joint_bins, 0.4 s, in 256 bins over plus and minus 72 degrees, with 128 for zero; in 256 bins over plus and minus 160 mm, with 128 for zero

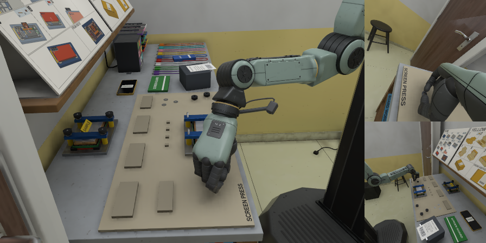R joints -5 9 87 23 -66 -40, 610 136 25, 2 1 -100, 76 65 2, 3, tips 22 39 129, 24 69 131, 8 53 77, -13 50 69. Torso joints 731. Base. Camera 853 602 504, -28 -82 -50, -94 34 -3

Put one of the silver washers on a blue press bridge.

147 129 135 135 112 114 0 128 128 128 128 128 128 128 129 127 128 129 127 128 128 128 128
